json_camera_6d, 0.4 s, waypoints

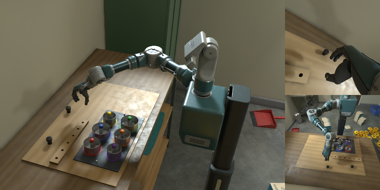R -332 34 1707, -4 81 58, -86 -32 39, 46, tips 15 16 124, 24 77 125, 7 77 125, -10 41 66, -22 40 59. Base. Camera 1135, 4 -82 -58
{"arm": {"position": [-0.332, 0.034, 1.707], "rotation": [-0.505, 0.487, -0.712, -0.862, -0.322, 0.391], "gripper": 0.046, "thumb": [0.015, 0.016, 0.124], "index": [0.024, 0.077, 0.125], "middle": [0.007, 0.077, 0.125], "ring": [-0.010, 0.041, 0.066], "little": [-0.022, 0.040, 0.059]}, "base": [0.000, 0.000, 0.000]}

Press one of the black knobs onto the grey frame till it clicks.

{"arm": {"position": [-0.410, 0.037, 1.741], "rotation": [-0.505, 0.481, -0.717, -0.862, -0.319, 0.393], "gripper": 0.046, "thumb": [0.015, 0.016, 0.124], "index": [0.024, 0.078, 0.125], "middle": [0.006, 0.077, 0.125], "ring": [-0.010, 0.041, 0.066], "little": [-0.021, 0.039, 0.060]}, "base": [0.000, 0.000, 0.000]}
